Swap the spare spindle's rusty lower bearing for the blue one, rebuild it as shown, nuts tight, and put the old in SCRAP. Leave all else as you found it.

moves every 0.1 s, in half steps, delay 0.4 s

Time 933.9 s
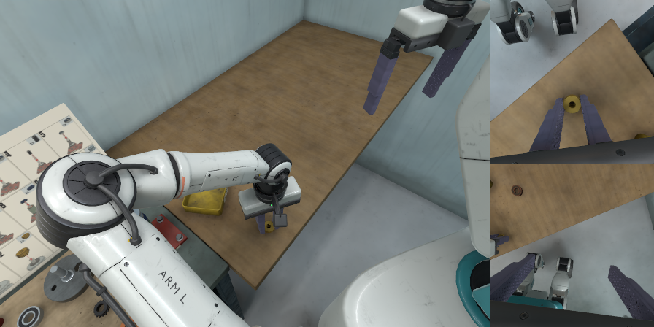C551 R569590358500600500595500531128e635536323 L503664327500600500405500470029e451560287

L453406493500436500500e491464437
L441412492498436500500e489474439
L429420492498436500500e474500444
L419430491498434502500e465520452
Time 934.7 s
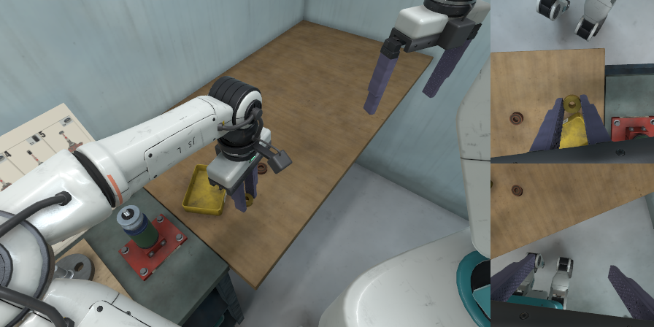C551 R570590358500600500595500531128e635536323 L488626325501600500448501415029e444549264

L392478488498434502500
L392486490498436502500
L400494491498436502500e484526482
L408500490498434502500
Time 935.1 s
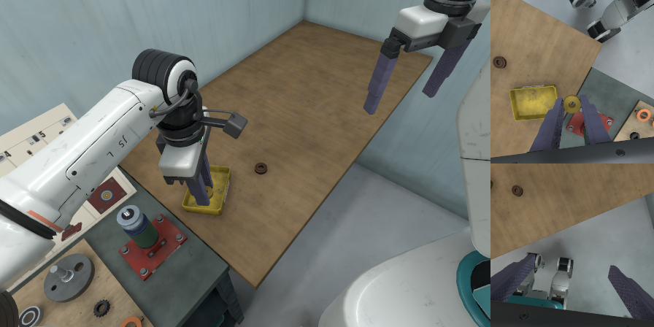C551 R569590358500600500595500531128e635536323 L467614322501600501496501400029e437556253

L419508491498434502500
L433514493500438504500
L451520495500450504500
L470520497500464502500
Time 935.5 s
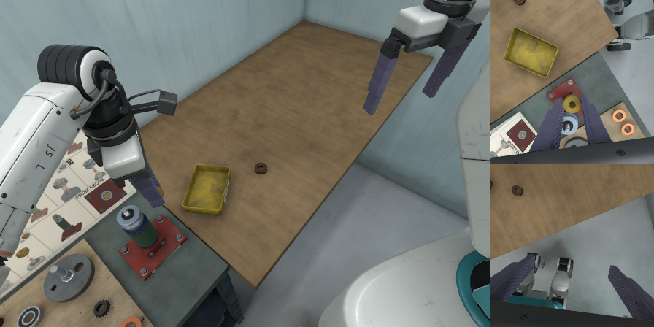C551 R569590358500600500595500531128e635536323 L445610319501600500545500411029e433561247

L484514498500480500500
hold
hold
hold
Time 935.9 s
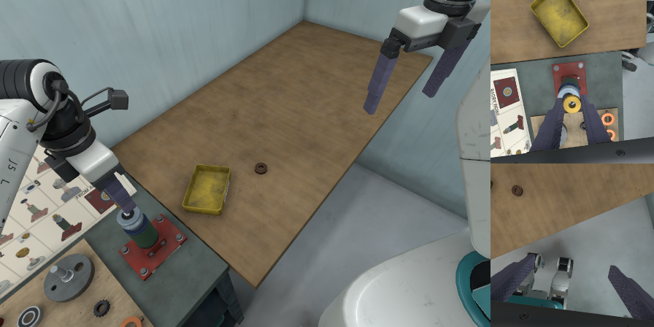C551 R569590358500600500595500531128e635536323 L429613317500600500582500443029e431565244

L500508502
L500518502
L500524500
L500522500
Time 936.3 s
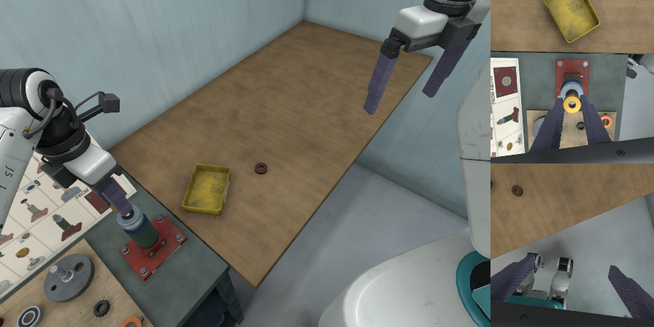C551 R569590358500600500595500531128e635536323 L428615317500600500585500447029e431565244

L500518498e494514499
L500512500e494516501
L500506500
hold
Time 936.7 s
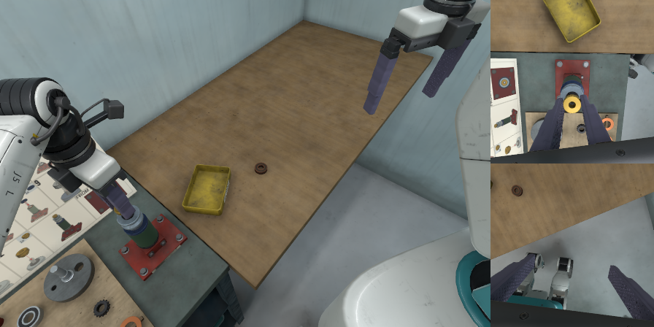C551 R569590358500600500595500531128e635536323 L428619317500600500585500447029e430567244

hold
L500504500500546500500
L500504500500590500500
L500504500500604500500
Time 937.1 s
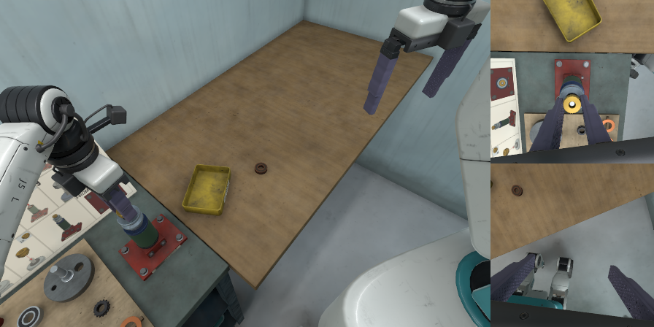C551 R569590358500600500595500531128e635536323 L428621317500600500585500447029e429569244

L500504500500606500500e498504500
L500504500500608500500
L500504500500608500500
L500504500500606500500
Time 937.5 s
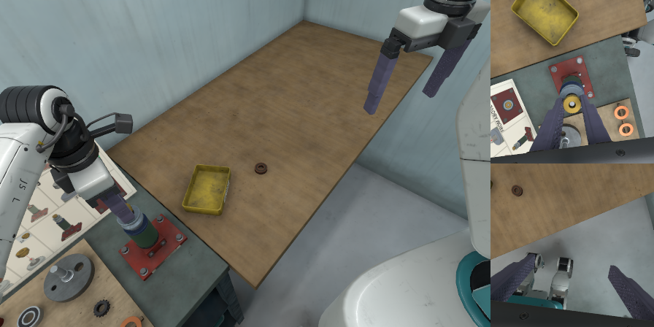C551 R569590358500600500595500531128e635536323 L428621317500600500554500416029e429570244

L500504500500606500500e498504500
L500504498500606500500
L500504498500606500500
L500504498500606500500
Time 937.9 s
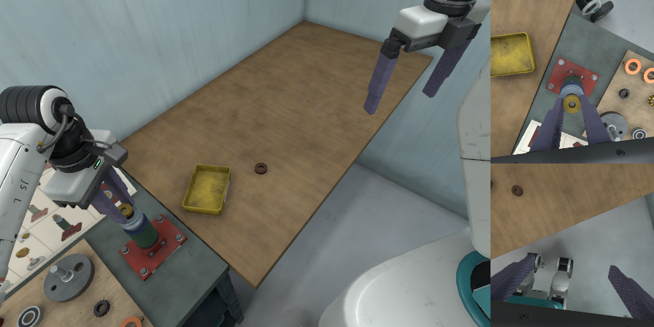C551 R569590358500600500595500531128e635536323 L428621317500600500476500403029e428571244

L500504498500606500500e500502500
L500504498498606500500
L500504498498606500500
L500504498500606500500
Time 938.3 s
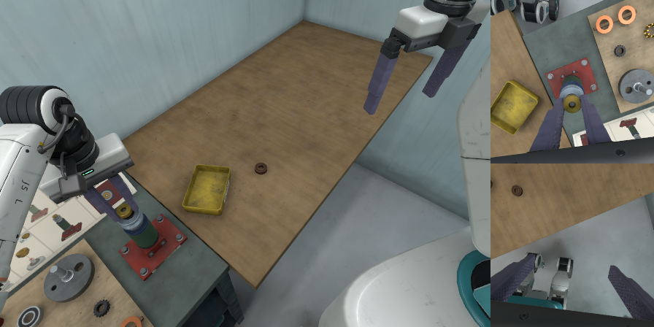C551 R569590358500600500595500531128e635536323 L428621318500600501413500451029e428573245

L500504498500608500500
L498504498498608500500e500500500
L498504498498606500500
L498504498500606500500
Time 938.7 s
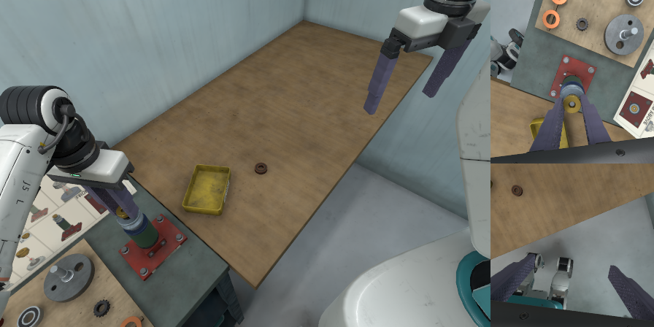C551 R569590358500600500595500531128e635536323 L428621318500600500404500529029e427574245

L498504498500606500500
L498504498500606500500e500500502
L498504498500606500500
L498504500500606502500
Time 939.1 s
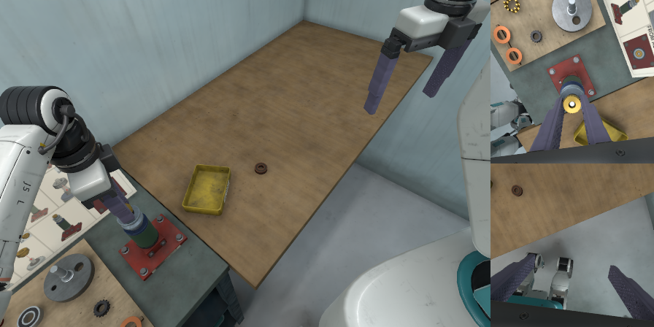C551 R570590358500600500595500531128e635536323 L428621317500600500456500590029e427575245

L498504500500598502500
L498504500500560500500
L498504500500520500500
hold
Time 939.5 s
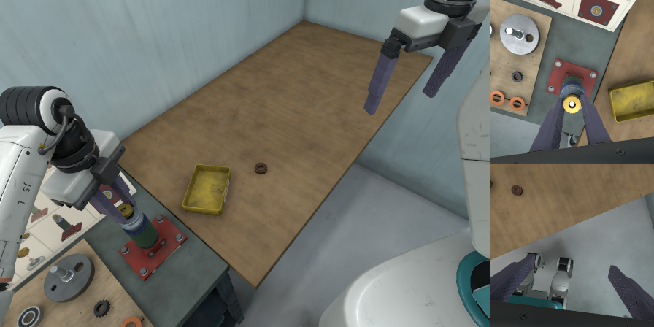C551 R570590358500600500595500531128e635536323 L428621317500600500545500589029e427576245

hold
L500500500
hold
hold
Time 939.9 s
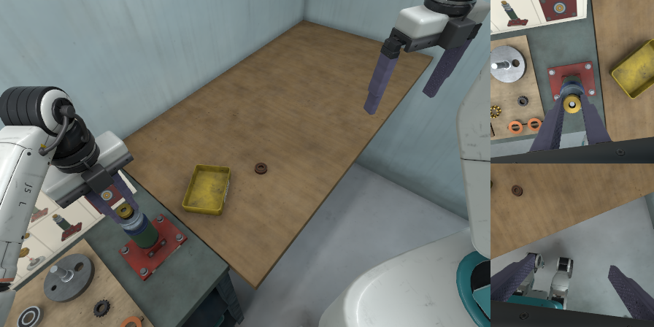C551 R570590358500600500595500531128e635536323 L428621317500600500567500574029e427577246

hold
L498500500500500500511
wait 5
L502500500500484500500
L500502500500442500500
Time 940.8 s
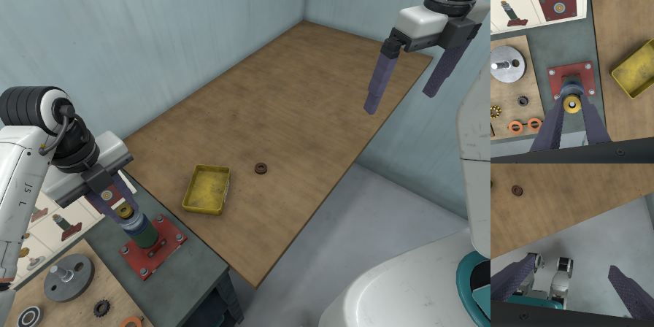C551 R569590358500600500595500531128e635536323 L428621317500600500567500574040e427577246

L500502500500408500500
L500502500500396500500
L500500500500394500500e502492498
L500500500500394500500
